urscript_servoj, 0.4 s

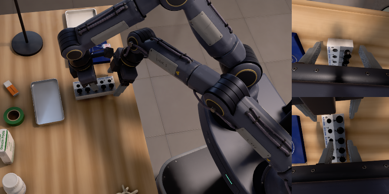R joints 20 38 3 78 -24 75 2, 467 -386 919, -26 3 -97, 14 99 0, 31. L joints -65 93 1 28 -29 68 66, 391 -390 874, 34 -5 -94, 15 99 0, 86. Torso joints 515. Camera 665 220 1941, -28 -42 -86, -91 39 11
servoj([0.3539, 0.6560, 0.0535, 1.3693, -0.4231, 1.3035, 0.0292]) # right
rq_move(183) # right
servoj([-1.1321, 1.6267, 0.0243, 0.4850, -0.4999, 1.1885, 1.1452]) # left
rq_move(56) # left
set_torso([0.515])

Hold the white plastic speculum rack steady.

servoj([0.3581, 0.6557, 0.0509, 1.3918, -0.4224, 1.2837, 0.0354]) # right
servoj([-1.1240, 1.6628, 0.0221, 0.4529, -0.5003, 1.1791, 1.1366]) # left
